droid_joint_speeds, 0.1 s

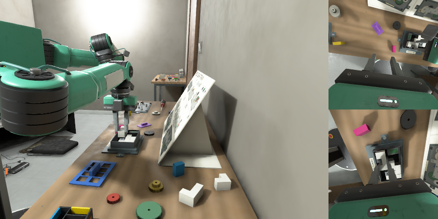R joints 78 18 -84 104 -101 96 -5, 504 13 863, 0 -1 -100, 100 1 0, 25. L joints 80 51 -68 138 -100 100 83, 435 186 973, 27 -4 -96, 0 -100 4, 43. Torso joints 564. Base. Camera 696 -688 1124, -5 97 -25, 100 6 2

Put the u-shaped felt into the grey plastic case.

[-0.04, 0.00, -0.04, -0.02, -0.05, -0.04, -0.02, 0.83, 0.00, 0.00, 0.00, 0.00, 0.00, 0.00, 0.00, 0.61, 0.000, 0.000, 0.000, 0.00]
